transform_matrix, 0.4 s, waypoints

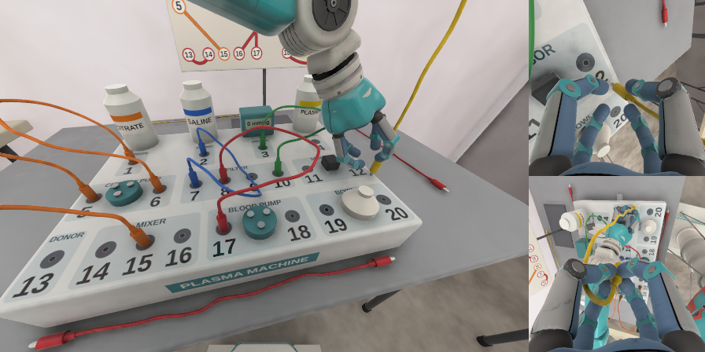R 361 -176 1203, 28 6 -96, -81 56 -20, 6, tips 0 -10 119, 10 0 120, 0 9 119, -9 0 119. L 415 -177 881, -6 -57 -82, 58 -69 44, 28, tips 0 21 122, 21 0 121, 0 -20 122, -20 0 122. Base. Head 0 41. Camera 161 0 1051, 75 0 -66, 0 -100 0
right matrix: -0.521 -0.807 0.277 0.361 -0.828 0.557 0.064 -0.176 -0.205 -0.196 -0.959 1.203; gripper: 0.006; thumb: 0.000 -0.010 0.119; index: 0.010 0.000 0.120; middle: 0.000 0.009 0.119; ring: -0.009 0.000 0.119
left matrix: 0.815 0.576 -0.063 0.415 0.444 -0.692 -0.570 -0.177 -0.371 0.436 -0.820 0.881; gripper: 0.028; thumb: 0.000 0.021 0.122; index: 0.021 0.000 0.121; middle: 0.000 -0.020 0.122; ring: -0.020 0.000 0.122
base: 0.000 0.000 0.000
head: 0.001 0.716

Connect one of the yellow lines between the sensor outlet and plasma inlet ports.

right matrix: -0.517 -0.810 0.277 0.361 -0.831 0.553 0.065 -0.176 -0.206 -0.196 -0.959 1.203; gripper: 0.000; thumb: 0.000 0.020 0.092; index: -0.030 0.000 0.073; middle: 0.000 -0.030 0.074; ring: 0.030 0.000 0.076
left matrix: 0.815 0.576 -0.061 0.413 0.444 -0.691 -0.571 -0.193 -0.371 0.438 -0.819 0.871; gripper: 0.033; thumb: 0.000 0.024 0.124; index: 0.023 0.000 0.123; middle: 0.000 -0.023 0.123; ring: -0.023 0.000 0.123
base: 0.000 0.000 0.001
